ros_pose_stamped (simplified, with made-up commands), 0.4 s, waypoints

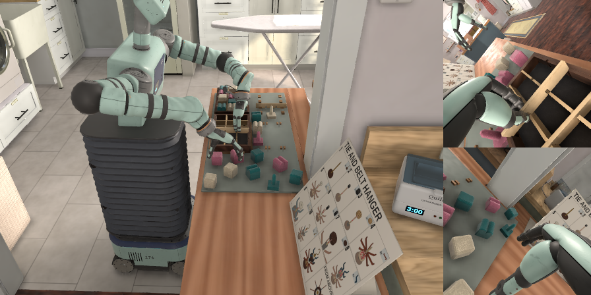R 416 -419 144, 0 0 -100, 100 0 0, 81, tips 13 -10 103, 18 89 104, 3 90 105. L 445 -106 58, 0 -3 -100, 7 100 -3, 1, tips 13 -32 105, 18 -46 105, 4 -45 105. Base. Camera 499 -1385 849, -8 82 -57, 100 8 -3
right_pose: {position: {x: 0.4158, y: -0.4187, z: 0.1439}, orientation: {x: -0.707, y: -0.707, z: 0.001, w: 0.001}}
right_gripper: {position: 0.0806}
right_thumb: {thumb_x: 0.0126, thumb_y: -0.0103, thumb_z: 0.1033}
right_index: {index_x: 0.0178, index_y: 0.0890, index_z: 0.1043}
right_middle: {middle_x: 0.0034, middle_y: 0.0896, middle_z: 0.1053}
left_pose: {position: {x: 0.4450, y: -0.1056, z: 0.0579}, orientation: {x: -0.035, y: -0.999, z: 0.013, w: 0.001}}
left_gripper: {position: 0.0007}
left_thumb: {thumb_x: 0.0130, thumb_y: -0.0324, thumb_z: 0.1052}
left_index: {index_x: 0.0180, index_y: -0.0463, index_z: 0.1053}
left_middle: {middle_x: 0.0039, middle_y: -0.0451, middle_z: 0.1053}
base: {forward: 0.0000, left: 0.0000, turn_left: 0.000}

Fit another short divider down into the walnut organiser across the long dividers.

right_pose: {position: {x: 0.4158, y: -0.4187, z: 0.1439}, orientation: {x: -0.707, y: -0.707, z: 0.001, w: 0.000}}
left_pose: {position: {x: 0.4454, y: -0.1053, z: 0.0593}, orientation: {x: -0.035, y: -0.999, z: 0.013, w: 0.000}}
left_gripper: {position: 0.0067}
left_thumb: {thumb_x: 0.0131, thumb_y: -0.0289, thumb_z: 0.1054}
left_index: {index_x: 0.0181, index_y: -0.0500, index_z: 0.1056}
left_middle: {middle_x: 0.0038, middle_y: -0.0486, middle_z: 0.1057}
base: {forward: -0.0001, left: -0.0003, turn_left: 0.000}
